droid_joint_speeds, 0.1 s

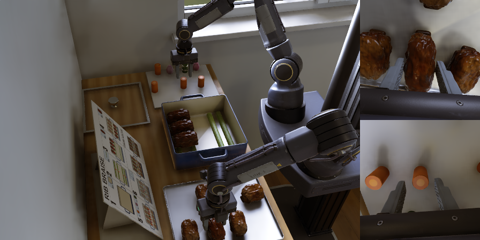R joints 36 24 10 97 -27 54 -102, 418 -435 944, 0 0 -100, 100 -1 0, 45. L joints 20 36 14 96 -37 52 -69, 486 292 907, 0 0 -100, -100 -9 0, 50. Torso joints 538. Base. Camera 729 889 1946, -16 -71 -68, -98 22 0

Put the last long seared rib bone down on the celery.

[0.00, 0.00, 0.00, 0.00, 0.00, 0.00, 0.00, 0.59, 0.00, 0.00, 0.00, 0.00, 0.00, 0.00, 0.00, 0.66, 0.000, 0.000, 0.000, 0.00]
